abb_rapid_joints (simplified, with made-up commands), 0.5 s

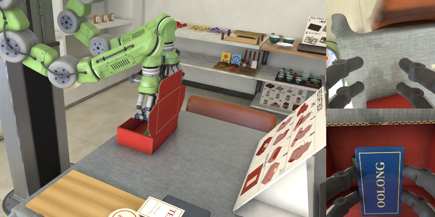R joints -29 6 42 69 115 151 53, 497 23 93, 7 0 -100, -4 100 -1, 51, tips 19 -34 146, 18 34 146, -18 34 146, -18 -34 146. L joints 12 -35 79 75 127 141 -73, 449 271 127, 18 1 -98, 98 -11 17, 44, tips 18 30 147, 18 -30 147, -18 -30 147, -18 30 147. Torso joints 652. Base. Camera 948 -790 551, -40 81 -42, 88 47 6
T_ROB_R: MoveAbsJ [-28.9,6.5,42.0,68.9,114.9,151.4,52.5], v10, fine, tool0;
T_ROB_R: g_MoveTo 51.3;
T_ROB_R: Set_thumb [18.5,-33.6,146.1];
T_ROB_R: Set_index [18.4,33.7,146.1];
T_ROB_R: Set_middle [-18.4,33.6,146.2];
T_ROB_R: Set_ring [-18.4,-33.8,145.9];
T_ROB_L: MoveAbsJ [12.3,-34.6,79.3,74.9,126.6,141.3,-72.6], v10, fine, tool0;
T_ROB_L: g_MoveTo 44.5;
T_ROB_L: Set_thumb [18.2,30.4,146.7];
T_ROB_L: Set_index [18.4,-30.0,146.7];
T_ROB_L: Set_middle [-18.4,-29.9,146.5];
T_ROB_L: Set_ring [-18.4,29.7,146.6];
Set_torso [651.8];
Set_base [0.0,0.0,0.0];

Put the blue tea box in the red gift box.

T_ROB_R: MoveAbsJ [-28.0,11.5,28.8,69.0,125.7,140.1,61.4], v150, fine, tool0;
T_ROB_R: g_MoveTo 36.4;
T_ROB_R: Set_thumb [18.5,-16.0,141.8];
T_ROB_R: Set_index [18.4,8.6,139.5];
T_ROB_R: Set_middle [-18.4,8.6,139.6];
T_ROB_R: Set_ring [-18.4,-9.3,139.5];
T_ROB_L: MoveAbsJ [12.3,-34.7,79.4,75.0,126.6,141.3,-72.6], v10, fine, tool0;
T_ROB_L: g_MoveTo 45.1;
T_ROB_L: Set_thumb [18.2,30.2,146.7];
T_ROB_L: Set_index [18.4,-30.4,146.8];
T_ROB_L: Set_middle [-18.4,-29.7,146.4];
T_ROB_L: Set_ring [-18.4,29.5,146.9];
Set_base [-0.1,-0.1,0.0];
